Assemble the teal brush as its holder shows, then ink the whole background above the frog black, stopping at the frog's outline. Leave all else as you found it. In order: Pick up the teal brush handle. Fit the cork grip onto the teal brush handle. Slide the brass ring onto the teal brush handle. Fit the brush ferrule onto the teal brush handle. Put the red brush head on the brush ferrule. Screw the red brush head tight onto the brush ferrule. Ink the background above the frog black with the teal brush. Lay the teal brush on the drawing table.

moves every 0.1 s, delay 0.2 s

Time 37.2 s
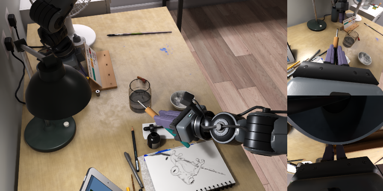C546 R448689456530595505483500599014e480581486 L511667391431546556563501578013e618599320

R504468493491485496500
R515469490484476493500
R526475486480471493500
R534481485478470493500
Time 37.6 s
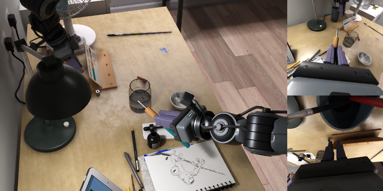C546 R448676453534594500467512594014e477572492 L511667391431546556563501578013e618599320

R537487485477471494500
R537489484475471495500
R537490482474472497500
R536490478474473498500
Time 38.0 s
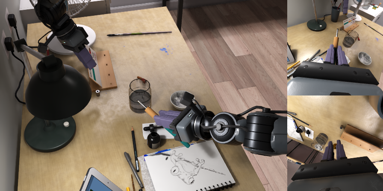C546 R460668448544589489436539566014e475568502 L511667391431546556563501578013e618599320

R532490474473473499500
R528489470472474500500
R522488467471475501500
R516488464470476502500
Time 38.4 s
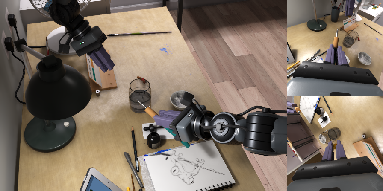C546 R477663436555579474419558507014e475567509 L511667391431546556563501578013e618599320

R512489461470477504500
R511490460470479505500
R514493462472482505500
R516497466476486504500
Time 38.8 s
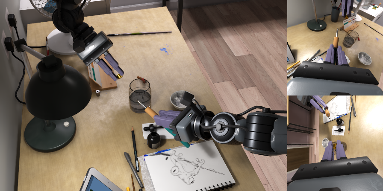C546 R484659422562569464423549459014e475569505 L511667391431546556563501578013e618599320

R517502475486492503500
R515505484494497501500
R509504492
R504502497
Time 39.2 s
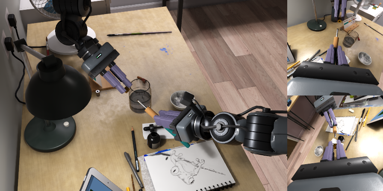C546 R491657407567560456433524430014e477573498 L511667391431546556563501578013e618599320

hold
hold
hold
hold
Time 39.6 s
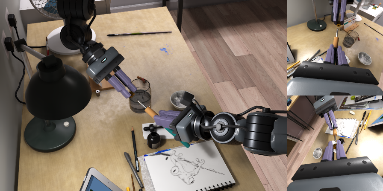C546 R493658405567559456433524430014e477574497 L511667391431546556563501578013e618599320

hold
R503505497501500502500
R505508495501501502500
R506505495501501501500
R504500496
R503497496
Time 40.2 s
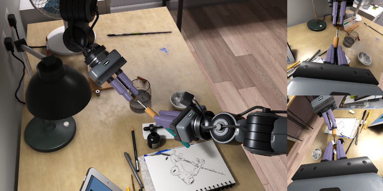C546 R495661404566561456432524431014e477575496 L511667391431546556563501578013e618599320

R503497497500500501500
R503497497502500503500
R503498497505499506500
R503499497509499510500e498480486
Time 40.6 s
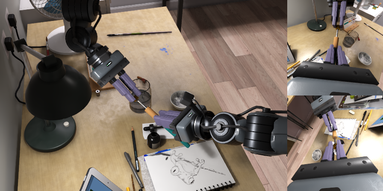C546 R496660403565562456431523431014e477575496 L511667391431546556563501578013e618599320

R503500498510499512500
R502501498506499508500
R503501498
R502502499497501496500
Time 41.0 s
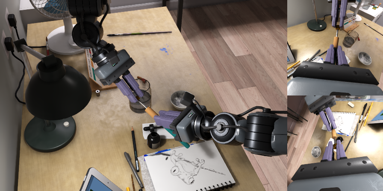C546 R497659401555576466429521433014e476567490 L511667391431546556563501578013e618599320

R501502499493501491500
R500504500491501489500
R501503500491501490500
R501502500
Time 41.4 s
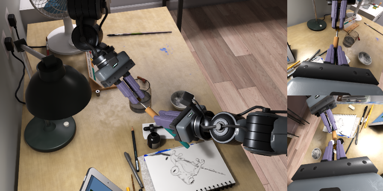C546 R498660401561569461430523432014e477570492 L511667391431546556563501578013e618599320

R500501500498500498500
L500499499500500500500
L500500500
hold
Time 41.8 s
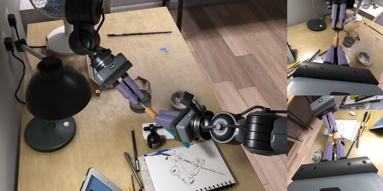C546 R498661401566561456432523431014e477575495 L511667391431546556563501578013e617599320

R502501499
R504502497
R506503495
R506503495
R506503495
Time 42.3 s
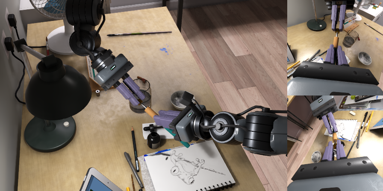C546 R499661400566561456432523431014e478576494 L511667391431546556563501578013e617599320

R507503494
R506503495
R504502496
R502501498
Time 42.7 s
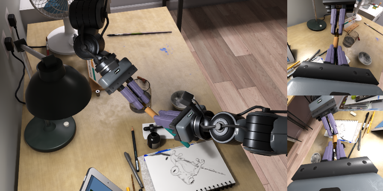C546 R502663398566561456432523431014e478577492 L511667391431546556563501578013e617599320

hold
hold
R501500499500500500519
hold
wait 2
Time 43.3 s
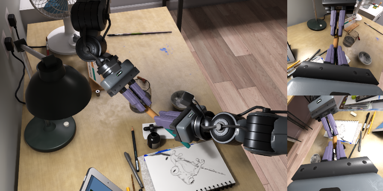C546 R503663397565561456432523431014e478577491 L511667391431547556563501578013e618599320

hold
hold
R499499501
R497496502
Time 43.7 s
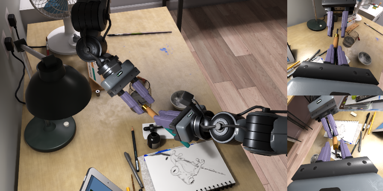C546 R503663397566561456432523431033e478577491 L511667391431546556563501578013e617599320

R493491504500500500509
R486485509501501501500
R478482515503502502500
R470494524508505507500
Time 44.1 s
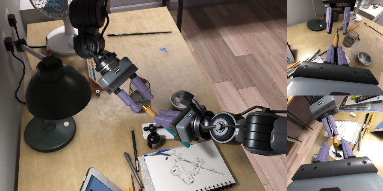C546 R500659399565562456431523431042e477574494 L511667391431546556563501578013e617599320

R466508532512508511500
R466518536514510513500
R467523536514511514500
R468526536514512514500
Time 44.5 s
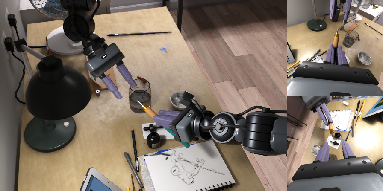C546 R486661412550577460421522443042e475567502 L511667391431546556563501578013e617599320

R468526536513513515500
R469527536512513515500
R470528535512513515500
R474529532510512514500
